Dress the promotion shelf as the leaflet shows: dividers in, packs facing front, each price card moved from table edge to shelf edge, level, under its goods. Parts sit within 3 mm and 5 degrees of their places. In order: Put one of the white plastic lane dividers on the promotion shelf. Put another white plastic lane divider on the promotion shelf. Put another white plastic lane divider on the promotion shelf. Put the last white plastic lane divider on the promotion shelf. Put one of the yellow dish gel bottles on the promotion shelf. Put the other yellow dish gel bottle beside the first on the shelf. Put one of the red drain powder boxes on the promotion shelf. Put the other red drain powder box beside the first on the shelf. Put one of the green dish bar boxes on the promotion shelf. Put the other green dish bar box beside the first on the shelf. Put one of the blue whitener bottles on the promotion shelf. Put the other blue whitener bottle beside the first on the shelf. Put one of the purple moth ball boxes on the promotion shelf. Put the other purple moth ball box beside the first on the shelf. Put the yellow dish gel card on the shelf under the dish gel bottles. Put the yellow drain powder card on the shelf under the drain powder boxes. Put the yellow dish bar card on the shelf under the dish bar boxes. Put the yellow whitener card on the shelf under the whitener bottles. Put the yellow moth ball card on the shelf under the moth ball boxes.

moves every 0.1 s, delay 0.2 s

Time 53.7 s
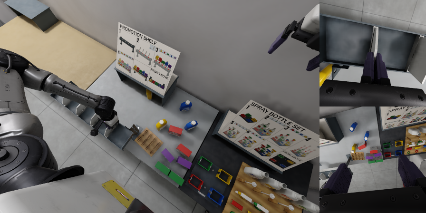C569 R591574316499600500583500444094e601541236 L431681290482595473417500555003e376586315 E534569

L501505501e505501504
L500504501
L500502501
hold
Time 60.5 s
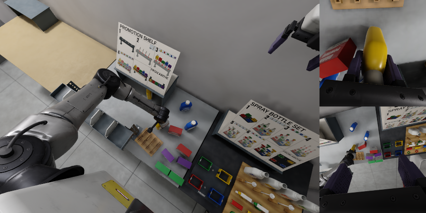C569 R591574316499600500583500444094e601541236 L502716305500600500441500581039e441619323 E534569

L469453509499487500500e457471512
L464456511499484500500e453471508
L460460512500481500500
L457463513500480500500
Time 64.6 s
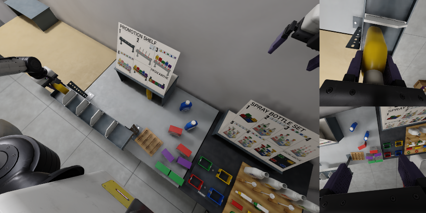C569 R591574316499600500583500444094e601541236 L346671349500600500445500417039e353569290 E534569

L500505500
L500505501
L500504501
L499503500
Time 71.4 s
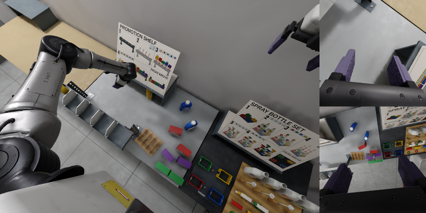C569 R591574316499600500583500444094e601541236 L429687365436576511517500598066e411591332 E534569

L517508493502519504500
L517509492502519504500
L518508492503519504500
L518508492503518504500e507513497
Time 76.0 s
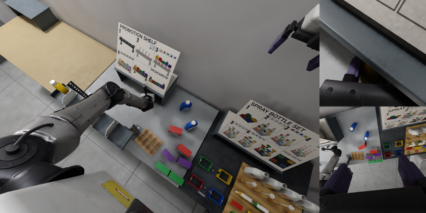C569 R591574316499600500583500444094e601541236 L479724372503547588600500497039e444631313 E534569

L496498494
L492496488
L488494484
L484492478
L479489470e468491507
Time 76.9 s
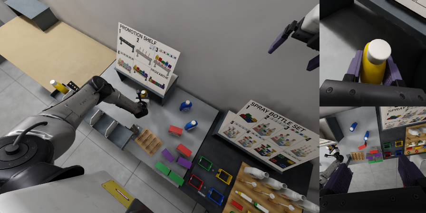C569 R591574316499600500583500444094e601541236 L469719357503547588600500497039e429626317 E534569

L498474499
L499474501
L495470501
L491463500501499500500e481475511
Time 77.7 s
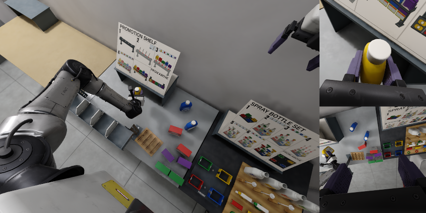C569 R591574316499600500583500444094e601541236 L462695352501547588600500499039e413609325 E534569

L460458496501488498500e461472494
L456461496501487498500
L453464495501487499500
L451467495501487499500
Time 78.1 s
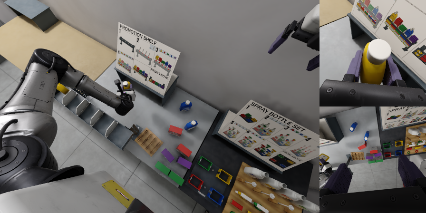C569 R591574316499600500583500444094e601541236 L450677351490548587599498512039e396596325 E534569

L450470495501487499500
L449471494501487498500
L448473493501487498500
L446475493501487499500
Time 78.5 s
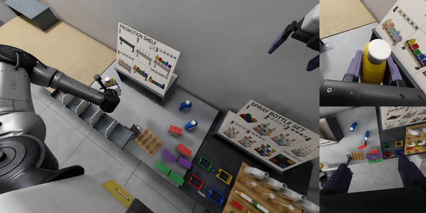C569 R591574316499600500583500444094e601541236 L427661348473547584594495533039e378586317 E534569

L446477494501488499500
L446478494502488499500
L445479493502487499500
L445479492501487499500e472478459
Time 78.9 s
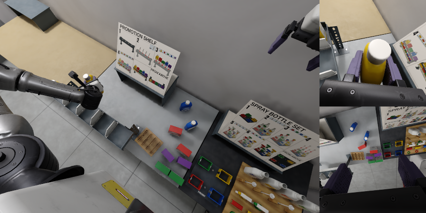C569 R591574316499600500583500444094e601541236 L405650345459547578587493549039e362575303 E534569

L446479492501487499500e475479456
L445479493502487499500e479481456
L446479493502488499500e483481457
L446479492502488499500e486482458
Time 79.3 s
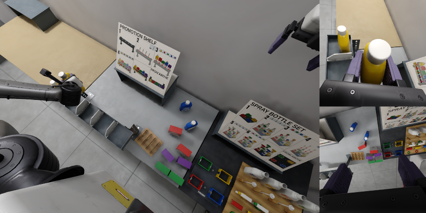C569 R591574316499600500583500444094e601541236 L381642342446547570576490565039e351565286 E534569

L444481492501488499500e489485459
L444483493501489499500
L446490493501492500500
L451499494501495500500
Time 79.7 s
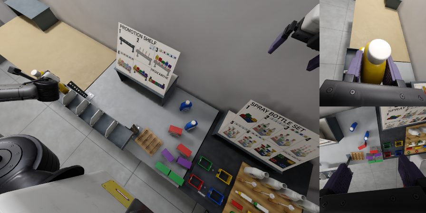C569 R591574316499600500583500444094e601541236 L358633338435547560562487577039e344558268 E534569

L463514496501497500500
L478529499e501512512
L493543502e503521526
L501552503
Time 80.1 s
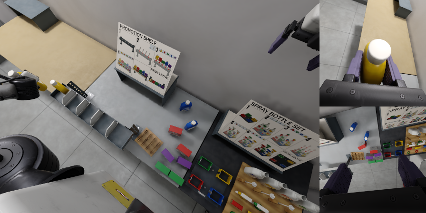C569 R591574316499600500583500444094e601541236 L337633336430546555555486582039e343554260 E534569

L503554503e515522553
L503552503e522518561
L502544502e523518553
L502532501e518517538
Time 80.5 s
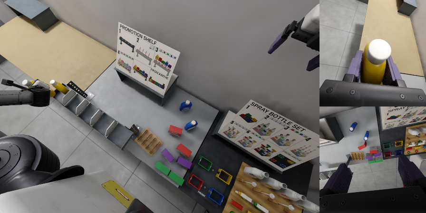C569 R591574316499600500583500444094e601541236 L336654337430546555555486582039e346562275 E534569

L501519499e511511521
L501508499
hold
hold
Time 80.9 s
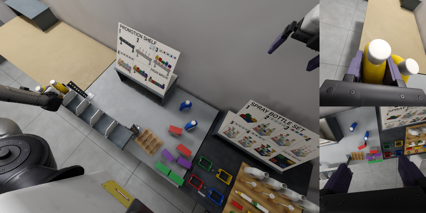C569 R591574316499600500583500444094e601541236 L336668338430546555555486582039e354569292 E534569

hold
L500500500
L501502501
L501505501500500501500
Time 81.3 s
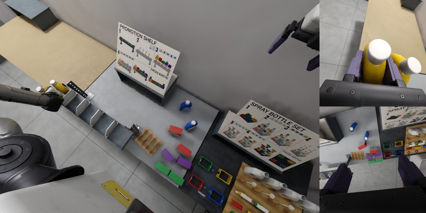C569 R591574316499600500583500444094e601541236 L336669337430546555555486582039e354569293 E534569

L501505500
L501505500
L501505501
L501505501
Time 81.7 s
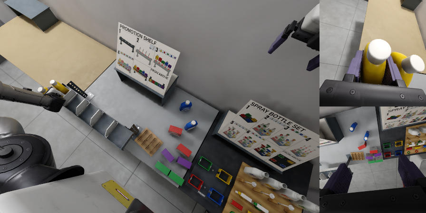C569 R591574316499600500583500444094e601541236 L337671337430546555555486582039e356571295 E534569

L500505501
L500505501
hold
hold
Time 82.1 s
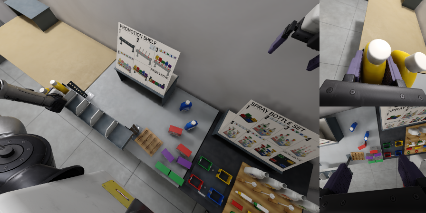C569 R591574316499600500583500444094e601541236 L337674338430546555555486582039e357573297 E534569

R500500500500500500460 L500500499500500500510
R500500500500500500460 L500501500499500500505
R500500500500500500460
R500500500500500500460
hold
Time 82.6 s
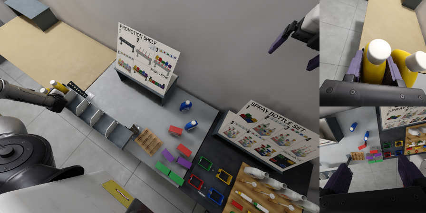C569 R591574316499600500583500444088e601541236 L337674338430546554555487582043e357573297 E534569

hold
hold
hold
hold
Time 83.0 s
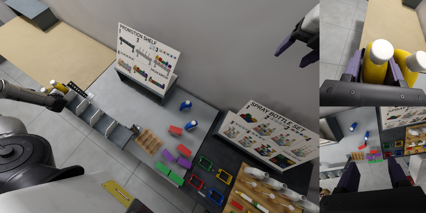C569 R591574316499600500583500444052e601541236 L337674338430546554555487582044e358574297 E534569

R498505497 L500497500
R495512493 L500493499
R490524488499503501500 L500490499
R486536484498506501500 L500490500
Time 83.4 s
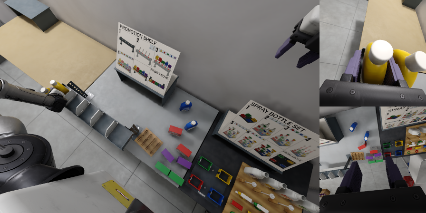C569 R591575315499600500583500444048e602541236 L337673338430546554555487582044e357573297 E534569

R484544481497509502500 L499489501
R482546480497512503500 L500489500
R482545480496515505500 L500489500e496492496
R482544480496517505500 L500490500
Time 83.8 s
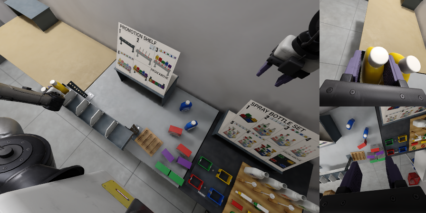C569 R585591308497600497577500436048e607548231 L337669338430546554555487582044e355570294 E534569

R483544480496518505500 L499490500
R482545480496518506500 L499490500
R482543481496518506500e507522491 L500489500
R483543481497518506500e507521489 L500489500
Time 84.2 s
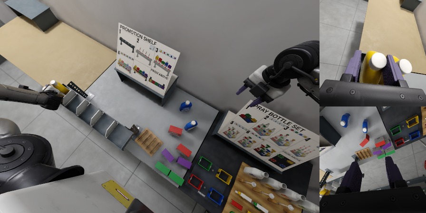C569 R577611299489599493558500419048e611558227 L337665338430546554555487582044e353567291 E534569

R483544481497518507500e507523488 L500490500
R482544481498517507500 L500490500
R482542482498517506500 L500488500
R483543482498518507500 L499487500
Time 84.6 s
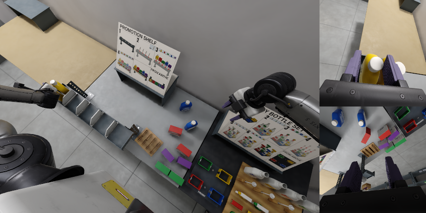C569 R570629291478597492535500406048e614567223 L337660338430546554555487582044e351564287 E534569

R483544481499518507500 L499480500
R482544481500517507500 L500469500
R482543482500517507500e502524486 L500458500
R483543483500518507500e501525485 L500451500
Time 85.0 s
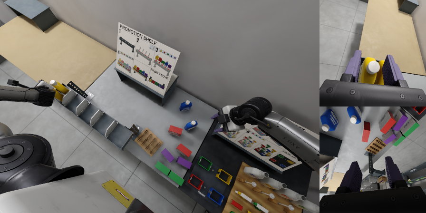C569 R562647283468595497509500400048e616579218 L337653338430546554555487582044e349560283 E534569

R483542483501518507500 L500457501
R483543482501518506500 L499468501
R483543482502518506500 L500482500
R483543483502518507500 L500493500
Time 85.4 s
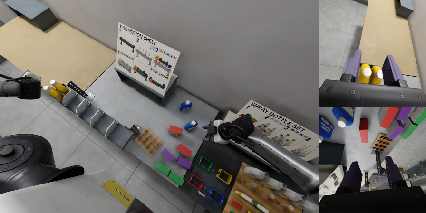C569 R555666276459591507483500401048e617590211 L337634338430546554555487582044e346549270 E534569

R484544483503518507500
R485544484503517506500
R485546484503516505500
R486548485503515505500e484537481
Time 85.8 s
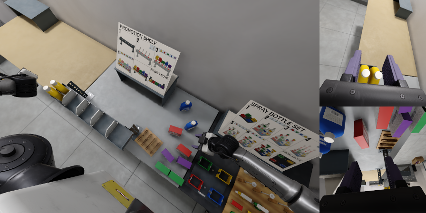C569 R548684269454586522458500409048e614604203 L337631338430546554555487582044e346546268 E534569

R487548487503512504500e482535484
R490547489502508502500e480532489
R493540492501504501500e483524495
R497529496e488515501
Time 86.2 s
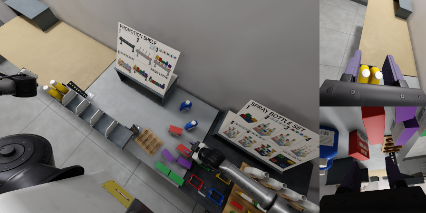C569 R542704263454582534441500419048e608619196 L337631338430546554555487582044e346546268 E534569

R500516499e493508502 L500500500
R501507500e497503501
Re499501500
R500500500
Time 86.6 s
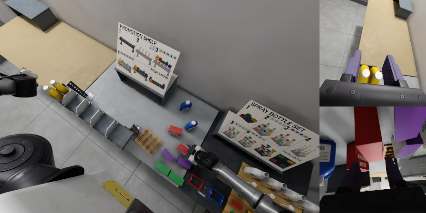C569 R540715261454582535439500421048e602627195 L337631338430546554555487582044e346546268 E534569

hold
R500503499
R499509499
R499514499500501499500
R499516500
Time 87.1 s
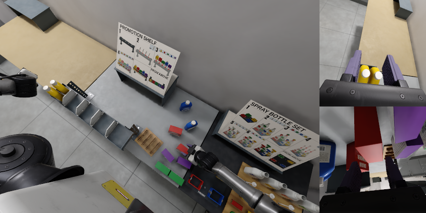C569 R541716261454582535439500421048e602627195 L337631338430546554555487582044e346546268 E534569

R500515500500500500500
R500512500
R500507501
hold
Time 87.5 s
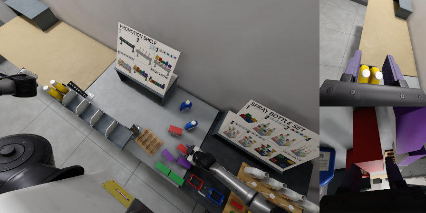C569 R540722260455582535439500421048e599630196 L337631338430546554555487582044e346546268 E534569

R501501500
hold
R500500500500500500460
R500500500500500500460
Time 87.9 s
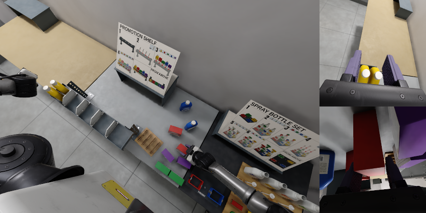C569 R540724261455582535439500421048e598631197 L337631338430546554555487582044e346546268 E534569

R500500500500500500460
hold
R500500500500500500460
R500500500500500500490
R500500500500500500490
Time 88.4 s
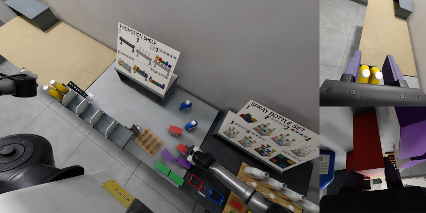C569 R540724261455582535439500421041e598631198 L337631338430546554555487582044e346546268 E534569

R500494500500500500490
R500485500e507494495
R500471500e512489490
R500457501e516485486
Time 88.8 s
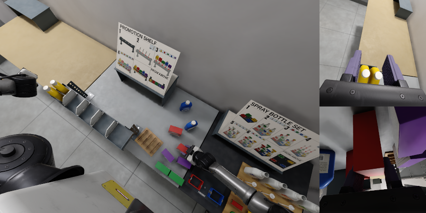C569 R540723261455582535439500421039e599630197 L337631338430546554555487582044e346546268 E534569

R500449500e518481486
R500445500e519479488
R500444501e518478490
R500445501e516478493
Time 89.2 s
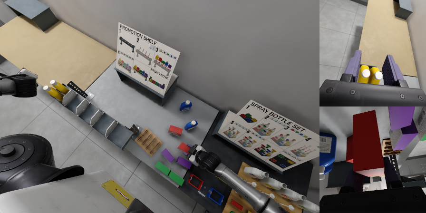C569 R540705260455582535439500421039e605625192 L337631338430546554555487582044e346546268 E534569

R500445500e515477495
R499445500e514477496
R499444500e513476498
R500445501e512476499
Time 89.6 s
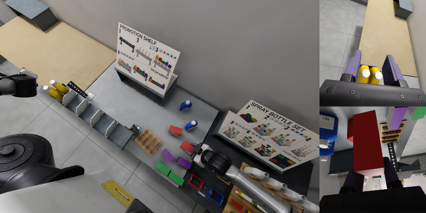C569 R540681260455582535439500421039e612615188 L337631338430546554555487582044e346546268 E534569

R500447501e511477501
R500448500e510477502
R499457500e508480502
R500470500e505486501
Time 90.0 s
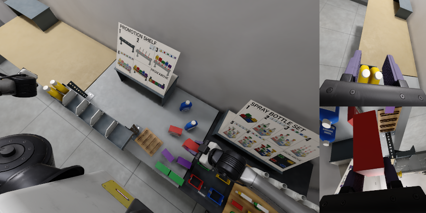C569 R540658261455582535439500421039e617605188 L337631338430546554555487582044e346546268 E534569

R500483501e502492502
Re501497501
hold
hold
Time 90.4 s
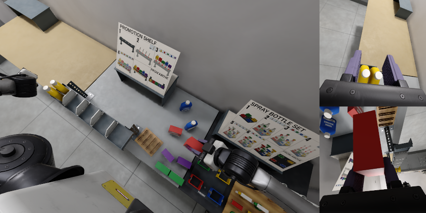C569 R540647260455582535439500421039e620599188 L337631338430546554555487582044e346546268 E534569

hold
B500500502
B499500507
B498500515
B496500523
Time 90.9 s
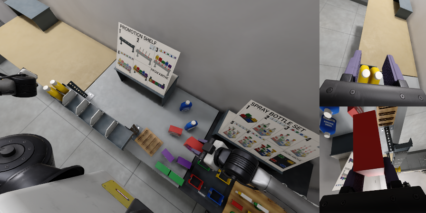C569 R540647261455582535439500421039e620598189 L337631338430546554555487582044e346546268 E534569

B495500531
B494501538
B493501545
B492500551
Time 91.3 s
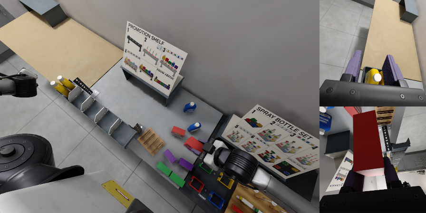C569 R540647261455582535439500421039e620598189 L337631338430546554555487582044e346546268 E534569

B491501557
B490502562
B489502568
B487503573
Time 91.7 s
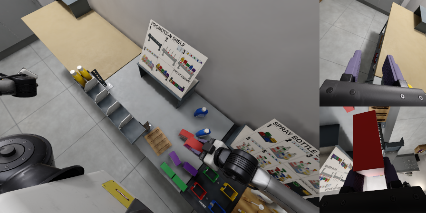C569 R540647261455582535439500421039e620598189 L337631338430546554555487582044e346546268 E534569

B487504576
B486505579
B486506582
B486508584
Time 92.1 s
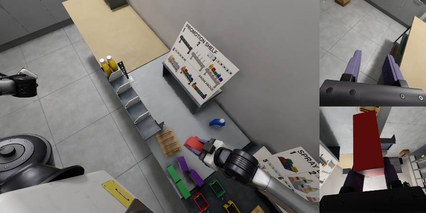C569 R540647261455582535439500421039e619598192 L337631338430546554555487582044e344546263 E534569

B486509586
B487509586
B487509585
R500499500 B488510584
